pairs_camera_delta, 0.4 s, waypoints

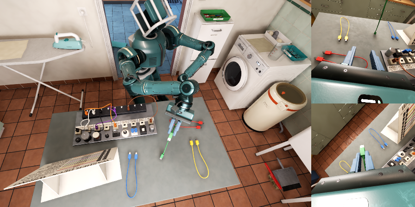R 73 124 651, -28 89 36, -91 -36 18, 13. L 162 41 978, -10 99 -9, -100 -10 -1, 43. Base. Camera 968, 6 -57 -82

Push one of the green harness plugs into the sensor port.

R: position x=+66 y=-53 z=+28 rotation rx=+0.9 ry=-2.8 rz=-3.7 grip=-13 | L: position x=+0 y=+0 z=+1 rotation rx=+0.0 ry=+0.0 rz=-0.1 | base forward=+0 left=+0 turn_left=+0.0
